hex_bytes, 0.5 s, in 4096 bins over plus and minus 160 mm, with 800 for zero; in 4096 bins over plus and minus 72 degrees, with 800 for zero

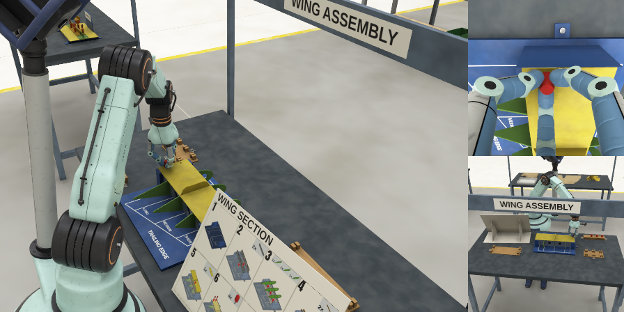R -217 838 1248, 1 100 1, 100 -1 0, 8, tips 0 -11 145, 11 7 145, -11 6 146. Base. Camera 939, 0 54 84, 100 -1 0

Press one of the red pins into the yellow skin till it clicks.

8028017B8800800800FFF8006A78F19968DB9826518FA9AA800800800
